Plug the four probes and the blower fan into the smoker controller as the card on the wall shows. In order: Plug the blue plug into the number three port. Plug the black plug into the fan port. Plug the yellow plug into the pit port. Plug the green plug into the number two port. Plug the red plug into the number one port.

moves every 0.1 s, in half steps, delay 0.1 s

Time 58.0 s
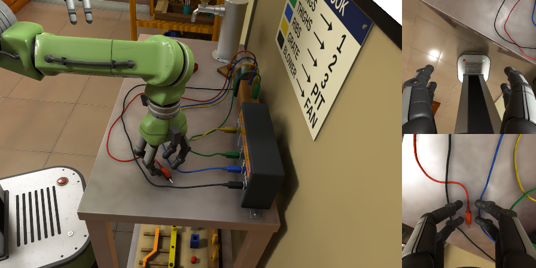C543 R491630360500600500582500557021t518482646i518519647m482519646r482482647e414562364 L425584450500600500541500409126t518574647i518426647m482426647r482574647e351542456

hold
hold
R498502499t500502500i500497500m500498500r500503500
R498508499t500504500i500495500m500496500r500505500
Rt500504500m500496500r500505500
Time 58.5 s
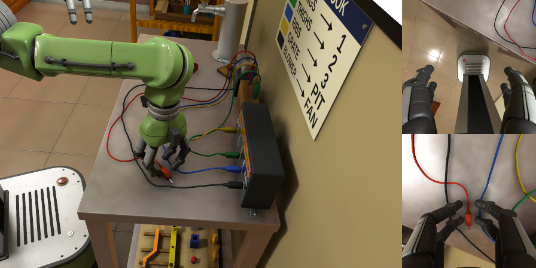C543 R491631360500600500582500557020t518482646i518518646m482518646r482482647e414563364 L425584450500600500541500409126t518574647i518426647m482426647r482574647e351542456

Rt500504500i500495500m500496500r500505500
Rt500504500i500495500m500495500r500505500
Rt500504500i500495500r500505500
Rt500504500i500495500m500501500r500501500
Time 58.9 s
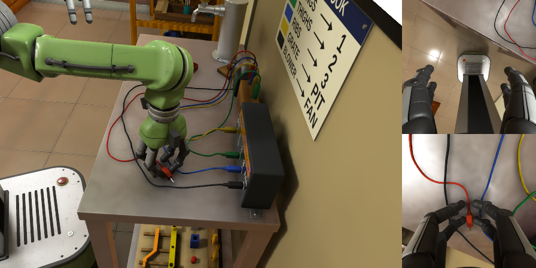C543 R491632360500600500582500557009t518487646i518512647m482514647r482487647e414563364 L425584450500600500541500409126t518574647i518426647m482426647r482574647e351542456

Rt500504500i500495500m500501500
Rt500504500i500495500
Rt500504501i500495500
Rt500505500i500494499
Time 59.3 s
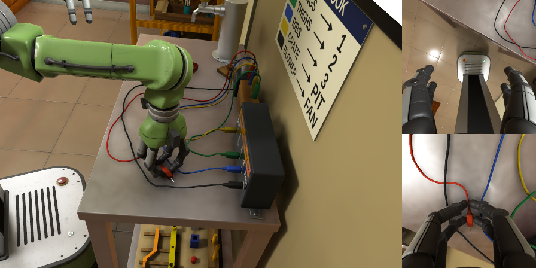C543 R491632360500600500582500557000t518492646i518507647m482515647r482488647e414563364 L425584450500600500541500409126t518574647i518426647m482426647r482574647e351542456

Rt500506499i500493499
Rt500504498i500496498m500498499r500503499
Rt500514493i500481490m500482492r500519492
Rt500524486i500466478m500467482r500533481
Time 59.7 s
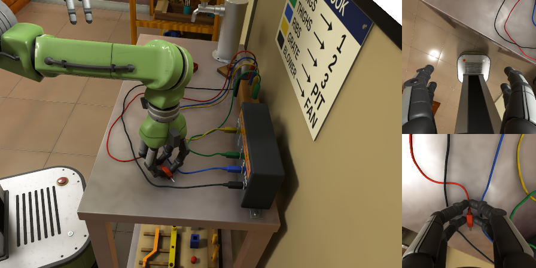C543 R491631360500600500582500557000t518493648i518507648m482515647r482488647e414563364 L425584450500600500541500409126t518574647i518426647m482426647r482574647e351542456

Rt500531479i500458467m500459473r500541471
R497498501t500529480i500459468
R497486501
R500474500500498500500r500539472
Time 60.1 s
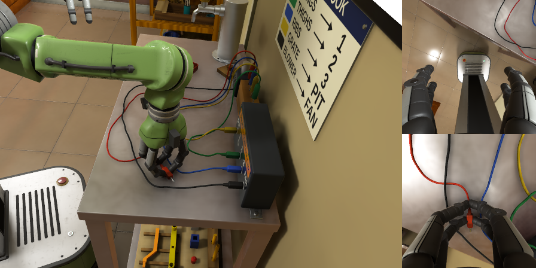C543 R491632360500600500582500557000t518496646i518505647m482512646r482491646e414563364 L425584450500600500541500409126t518574647i518426647m482426647r482574647e351542456

R503460502500488500500
R507452504500478500500
R512448507500470500500
R517452511501466503500
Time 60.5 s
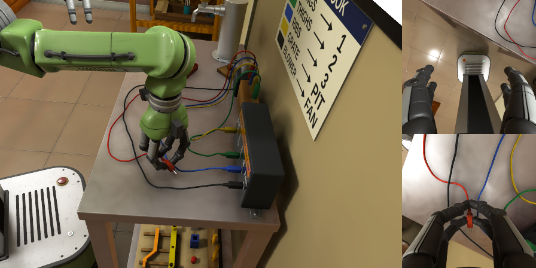C543 R491624361500600500578500563000t518496646i518505647m482512646r482490646e414562365 L425584450500600500541500409126t518574647i518426647m482426647r482574647e351542456

R525460516501464503500
R530466519502464501500
R537474521500464500500
R539482525502462501500
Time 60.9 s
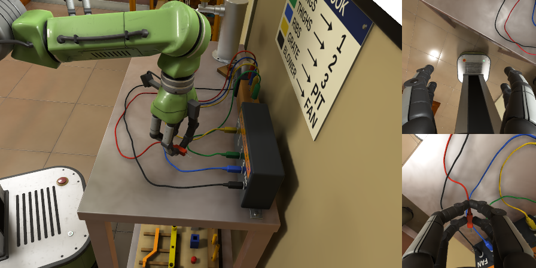C543 R497616364499600500559500581000t518496646i518505647m482512646r482490646e420559365 L425584450500600500541500409126t518574647i518426647m482426647r482574647e351542456

R542490527502462501500
R543496525500464500500
R542500524500464500500
R539504525502464501500
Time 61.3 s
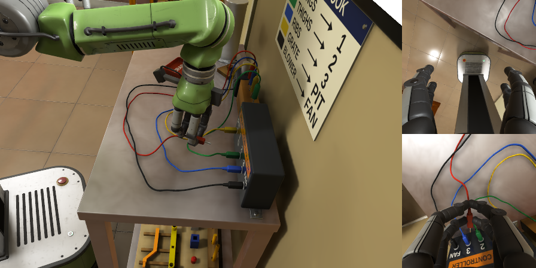C543 R506614369498600500535500594000t518496646i518505647m482512646r482490646e430556366 L425584450500600500541500409126t518574647i518426647m482426647r482574647e351542456

R539510525500464500500
R538514522500468500500
R532522518501476498500
R523526512501484498500
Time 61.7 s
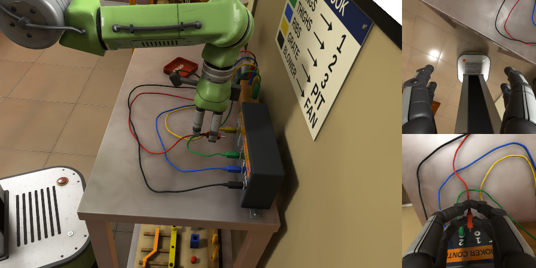C543 R514616374497600500511501599000t518496646i518505647m482512646r482490646e439553368 L425584450500600500541500409126t518574647i518426647m482426647r482574647e351542456

R512524507
R505516503
R500508500
hold
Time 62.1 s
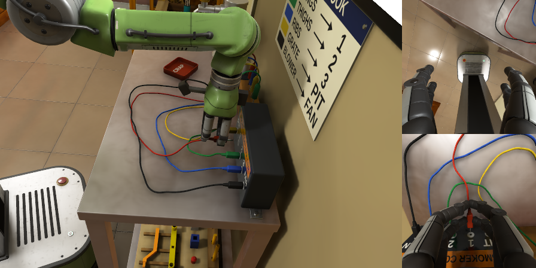C543 R518621375497600500503500600000t518496646i518505647m482512646r482490646e443551369 L425584450500600500541500409126t518574647i518426647m482426647r482574647e351542456

hold
hold
hold
R506498499500496500500
R514500500500494500500
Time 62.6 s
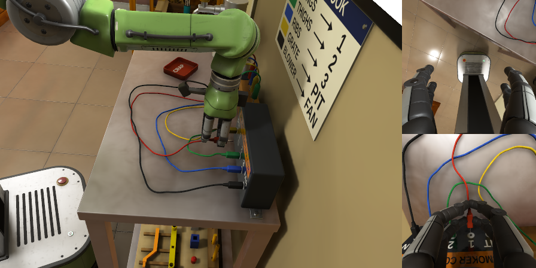C543 R518622375497600500503500600000t518496646i518505647m482512646r482490646e443551369 L425584450500600500541500409126t518574647i518426647m482426647r482574647e351542456

R517502499
R514504500
R512502500
R512498500
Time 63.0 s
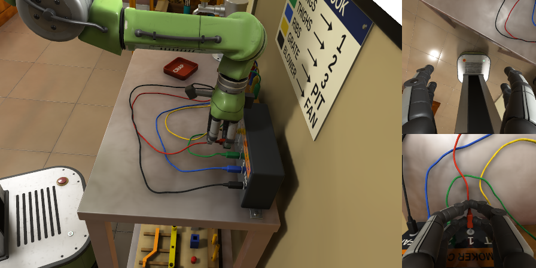C543 R522623375497600500501500600000t518496646i518505647m482512646r482490646e447549369 L425584450500600500541500409126t518574647i518426647m482426647r482574647e351542456

R516494501
R522492499
R520492498
R520492498
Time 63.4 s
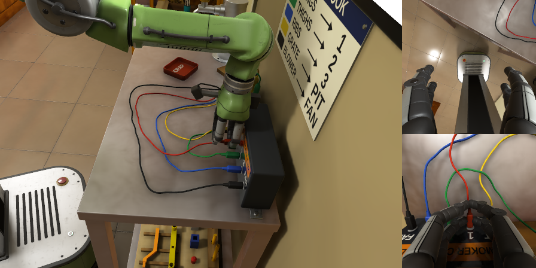C543 R525622375496600500501500600000t518496646i518505647m482512646r482490646e451547369 L425584450500600500541500409126t518574647i518426647m482426647r482574647e351542456

R520492498
R521490497
R521490497
hold
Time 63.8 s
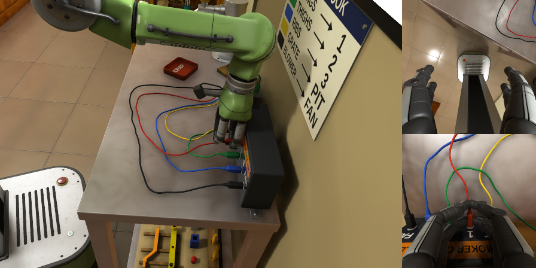C543 R525622375495600500501500600000t518496646i518505647m482512646r482491646e453545369 L424584450500600500541500409126t518574647i518426647m482426647r482574647e351542456

hold
R506496499
R493500500
R493502500
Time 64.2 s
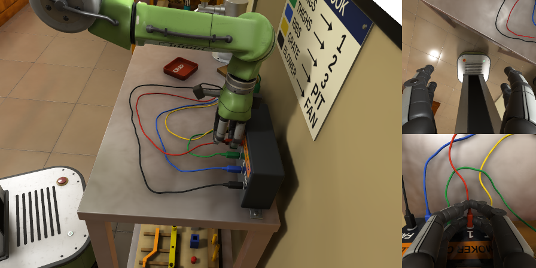C543 R525622375496600500501500600000t518496646i518505647m482512646r482490646e453546369 L425584450500600500541500409126t518574647i518426647m482426647r482574647e351542456

hold
hold
hold
Rt501524484i500463473m500464478r500536476
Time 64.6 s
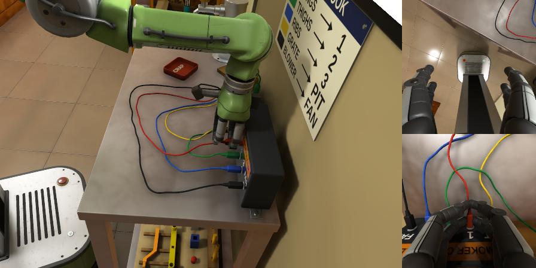C543 R525622375497600500501500600000t518496646i518505647m482512646r482491646e451547369 L425584450500600500541500409126t518574647i518426647m482426647r482574647e351542456

Rt501510493i500481487m500479490r500520489
R497498501t500492499i500504497m500498498r500499498
Rt500486501i500513500m500506501r500491501
Rt500486502i500515501m500507501r500491501
R498498499t500492501i500511502m500507501r500492501
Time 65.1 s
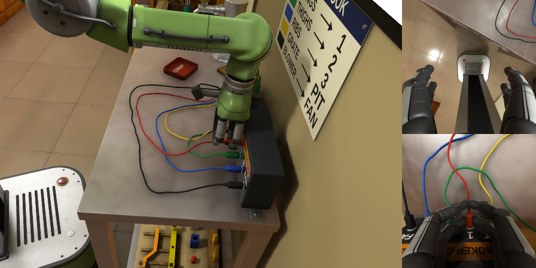C543 R525622375497600500501500600003t518490645i518508645m482514646r482487646e451547369 L425584450500600500541500409126t518574647i518426647m482426647r482574647e351542456

Rm500503500r500497500
Ri500501500m500501500
Rt500497500i500503500m500502500r500496500
R496488500t500491500i500508500m500508500r500489500
R493472500t500486500i500513500m500513500r500482500
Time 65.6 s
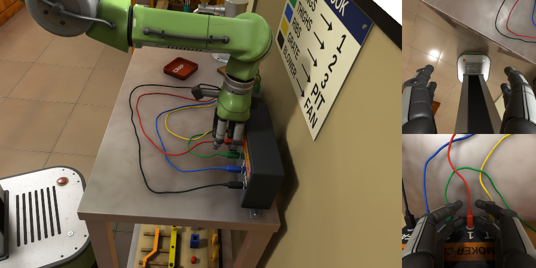C543 R525622375497600500501500600022t518481646i518519647m482520647r482481646e451547369 L425584450500600500541500409126t518574647i518426647m482426647r482574647e351542456

R486450496501500498500t500483500i500517500m500517500r500480499
R480432490r500487500
R470422484499500497500r500495500
R466420479
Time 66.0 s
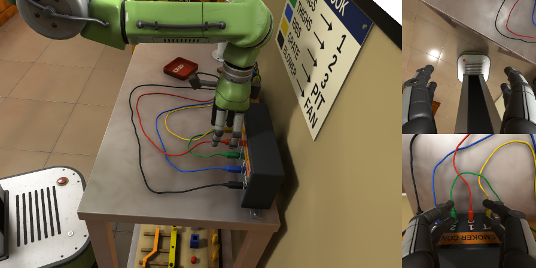C543 R523613374498600501501500600056t518463646i518535647m482536647r482462646e447548368 L425584450500600500541500409126t518574647i518426647m482426647r482574647e351542456

R462424474500498500500
R462430471500498500500i500501500
R465444473
R469454478
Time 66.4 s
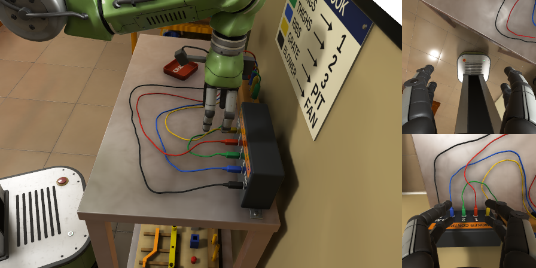C543 R516598369500600500500500600061t518461646i518538647m482538647r482461646e440549366 L425584450500600500541500409126t518574647i518426647m482426647r482574647e351542456

R477468483e486484496 Le500502500
R485482490e490486496 Le500504500
R492492495
hold
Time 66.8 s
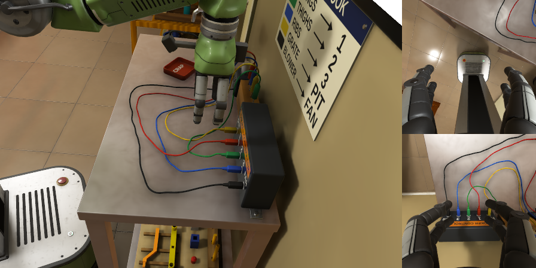C543 R511591366500600500500500600061t518461646i518539647m482538647r482461646e436547365 L425584450500600500541500409126t518574647i518426647m482426647r482574647e351542456

hold
hold
hold
hold
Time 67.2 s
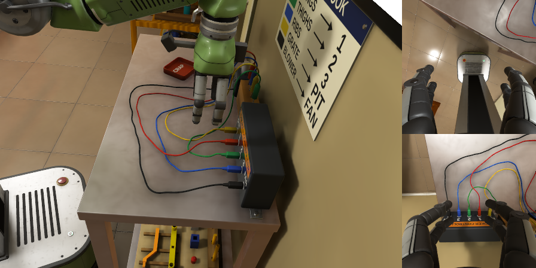C543 R511591365500600500500500600061t518461646i518539647m482538647r482461646e436546365 L425584450500600500541500409126t518574647i518426647m482426647r482574647e351542456

hold
hold
hold
hold
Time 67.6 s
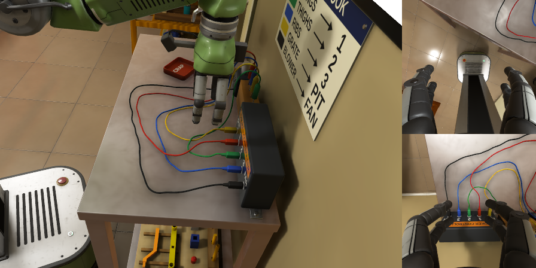C543 R511591365500600500500500600061t518461646i518539647m482538647r482461646e436546365 L425584450500600500541500409126t518574647i518426647m482426647r482574647e351542456

hold
hold
hold
hold
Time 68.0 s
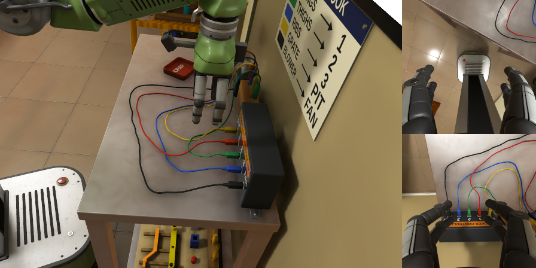C543 R511591365500600500500500600061t518461646i518539647m482538647r482461646e436546365 L425584450500600500541500409126t518574647i518426647m482426647r482574647e351542456

done
